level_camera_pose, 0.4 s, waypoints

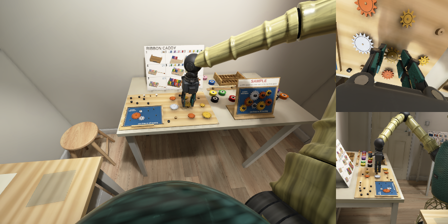R 118 449 541, 1 100 -1, 100 0 8, 40. Camera 1301, 0 70 71, 100 0 0
R530612385501600499600500508040

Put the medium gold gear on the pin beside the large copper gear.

R493612373500600500600500506031
